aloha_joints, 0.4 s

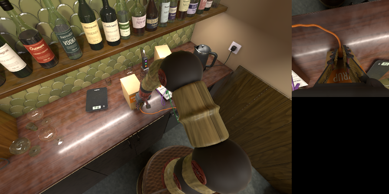R joints -3 2 59 90 24 22 -28, 538 67 62, 16 16 -97, -16 98 13, 15. Torso joints 360. Base. Camera 41 172 920, 54 -17 -82, -29 -96 0
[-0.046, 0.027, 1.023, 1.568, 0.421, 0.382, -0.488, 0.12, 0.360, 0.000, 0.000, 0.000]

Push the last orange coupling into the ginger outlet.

[0.114, 0.031, 1.164, 1.395, 0.822, 0.640, -0.933, 0.00, 0.360, 0.000, 0.000, 0.000]
